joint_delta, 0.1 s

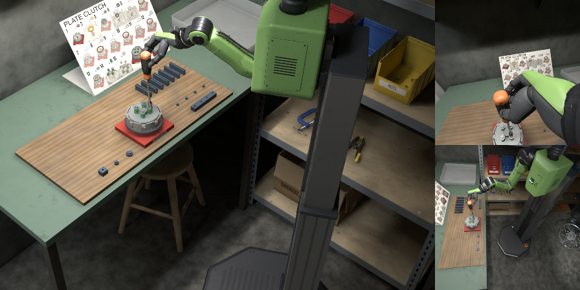R joints -1 16 132 -81 73, 498 -217 1160, 50 38 -77, 61 -79 0, 22, tips 15 27 124, 25 65 125, 6 64 124, -10 43 56. Torso joints 928. Base. Camera -8 1325 2317, 12 -72 -69, -98 -20 4

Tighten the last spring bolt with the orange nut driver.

R500496500503500485t502517495i497490497m500493498r500500500 B500500500
